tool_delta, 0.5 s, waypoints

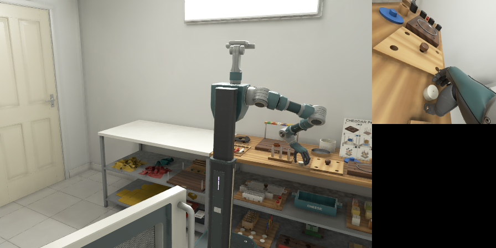R 790 697 1816, 6 100 -6, 71 -9 -70, 60, tips 15 9 124, 21 84 125, 4 84 125, -12 85 122, -28 87 109. Base. Camera 1523, 0 23 97, 100 -1 0

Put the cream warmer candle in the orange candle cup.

R500499500500500500487t500507500i500494500m500494500r500494500l500493500 B500500500
